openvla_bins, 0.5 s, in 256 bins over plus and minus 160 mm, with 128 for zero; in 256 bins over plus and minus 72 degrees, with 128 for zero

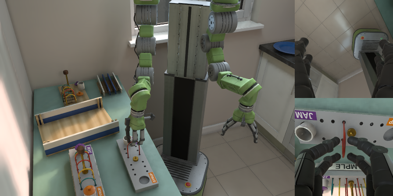R -62 202 1253, -11 87 47, 43 47 -77, 13, tips 18 -14 146, 18 15 147, -18 14 146, -18 -15 147. L 434 173 1272, 1 84 55, -93 -19 31, 126, tips 18 74 147, 18 -74 147, -18 -74 147, -18 74 147. Base. Camera 974, -1 -84 -55

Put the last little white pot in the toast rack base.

125 112 120 128 128 128 27 128 128 128 128 128 128 128 128 128 128 128 128 128 128 128 128 128 128 255 128 128 128 128 128 128 128 128 128 128 128 128 128 128 128
